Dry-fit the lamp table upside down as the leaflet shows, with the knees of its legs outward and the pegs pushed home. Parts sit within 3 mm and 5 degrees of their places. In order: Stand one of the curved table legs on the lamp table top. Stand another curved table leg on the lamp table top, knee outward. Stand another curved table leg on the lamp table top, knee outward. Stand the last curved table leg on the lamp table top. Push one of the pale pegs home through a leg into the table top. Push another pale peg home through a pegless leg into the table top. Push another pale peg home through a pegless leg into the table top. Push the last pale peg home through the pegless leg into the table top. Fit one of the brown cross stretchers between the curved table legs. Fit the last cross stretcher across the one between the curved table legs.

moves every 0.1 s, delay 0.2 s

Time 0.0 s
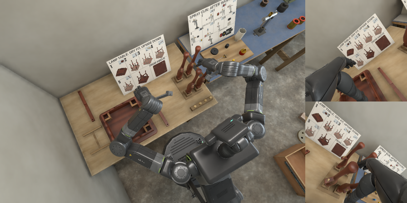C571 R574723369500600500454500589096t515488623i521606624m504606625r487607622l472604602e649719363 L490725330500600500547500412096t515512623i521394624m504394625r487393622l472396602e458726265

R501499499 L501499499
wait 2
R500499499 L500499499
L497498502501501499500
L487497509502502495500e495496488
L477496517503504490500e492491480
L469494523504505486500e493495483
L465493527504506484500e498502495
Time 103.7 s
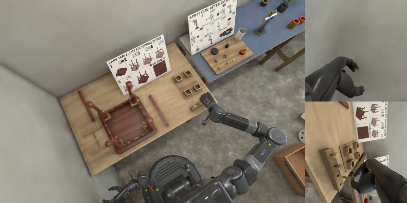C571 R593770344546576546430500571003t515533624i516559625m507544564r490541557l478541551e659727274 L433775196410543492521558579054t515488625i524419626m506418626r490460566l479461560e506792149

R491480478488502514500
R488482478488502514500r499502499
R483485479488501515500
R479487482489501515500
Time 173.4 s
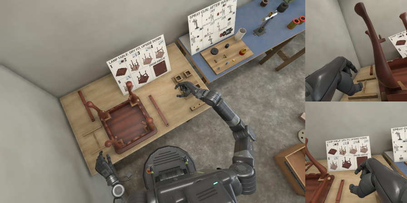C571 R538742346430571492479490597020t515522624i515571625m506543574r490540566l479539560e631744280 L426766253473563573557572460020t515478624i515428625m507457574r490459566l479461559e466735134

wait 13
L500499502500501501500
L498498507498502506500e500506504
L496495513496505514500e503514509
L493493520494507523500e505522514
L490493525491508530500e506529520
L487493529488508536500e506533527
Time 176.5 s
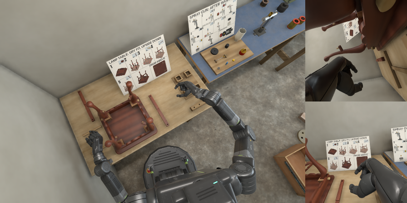C571 R538742347430571492479490597020t515522624i515571625m506543574r490540566l479539560e631744280 L400763281417524550455523414020t515478624i515428625m507457574r490459566l479461559e472768174

hold
B500502498
B499512491
B497525481
B496534475
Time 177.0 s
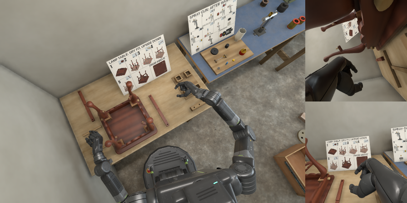C571 R538742346430571493479490597020t515522624i515571625m506543574r490540566l479539560e630744278 L400763282417524550455523414020t515478624i515428625m507457574r490459566l479461559e470768174

B496533476
B498521485
hold
hold
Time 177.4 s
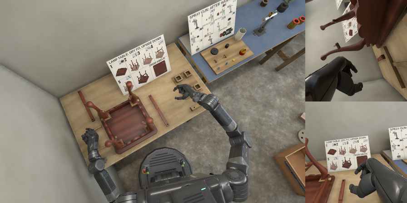C571 R533742341430571497486490598020t515522624i515571625m506543574r490540566l479539560e622745268 L391763286421525556449524417020t515478624i515428625m507457574r490459566l479461559e456768175

hold
hold
hold
L496501499
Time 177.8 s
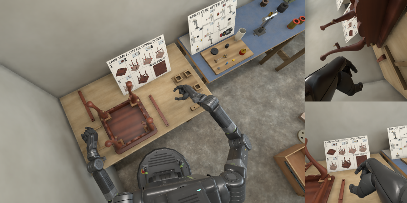C571 R536743342429571497486490599020t515522624i515571625m506543574r490540566l479539560e623744268 L394762287421524556449523417020t515478624i515428625m507457574r490459566l479461559e456768175

hold
hold
hold
Rt500499501i500502501m500501501
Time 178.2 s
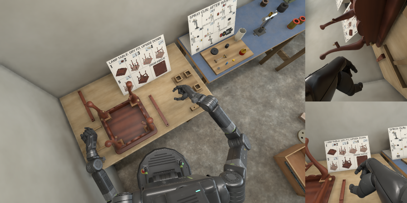C571 R534742342430571497486490598020t515522624i515571625m506543574r490540566l479539560e622744268 L392763286421524556449524417020t515478624i515428625m507457574r490459566l479461559e456768175

Rt499492502i501510502m499501512
Rt499480502i504522502m498512533
Rt500472499i504524499m498541546
Rt501475497i506522496m500554537
